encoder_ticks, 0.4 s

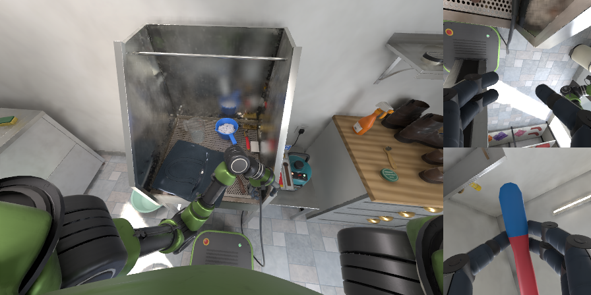R joints -78 -45 28 -50 -103 158, 159 -674 943, 61 -11 78, -24 92 32, 13, tips 0 -14 144, 12 17 146, -12 15 146. L joints -42 7 127 43 -92 158, 307 -151 1053, -20 -27 -94, 7 -96 26, 44, tips 0 31 146, 12 -30 147, -12 -30 147. Torso joints 660. Base. Head 5 55. Camera 103 3 1655, 57 5 -82, 9 -100 0
1158,1542,2364,1476,874,3848,13,0,-14,144,12,17,146,-12,15,146,1567,2131,3489,2539,1000,3851,44,0,31,146,12,-30,147,-12,-30,147,660,0,0,2048,2104,2673

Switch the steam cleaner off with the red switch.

1158,1542,2364,1476,874,3848,0,0,3,137,12,-1,139,-12,1,141,1567,2131,3489,2539,1000,3851,44,0,31,146,12,-30,147,-12,-30,147,660,0,0,2048,2103,2674
